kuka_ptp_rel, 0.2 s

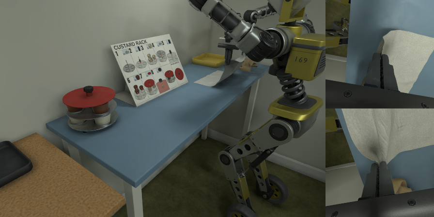R joints 130 50 -117 130 -68 78 -29, 319 -172 150, 0 0 -100, 98 20 0, 2. L joints 131 27 -111 131 -61 68 11, 276 69 150, 0 -1 -100, 99 17 0, 2. Torso joints 350. Base. Camera -344 1077 463, 66 -59 -46, -66 -75 0

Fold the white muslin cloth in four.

R: PTP_REL {A1 -0.19, A2 -0.21, A3 -0.21, A4 0.43, A5 -0.13, A6 -0.18, A7 1.24}
R: GRIP(0.0)
L: PTP_REL {A1 -0.12, A2 -0.48, A3 -0.19, A4 0.25, A5 -0.07, A6 -0.35, A7 1.20}
L: GRIP(0.0)
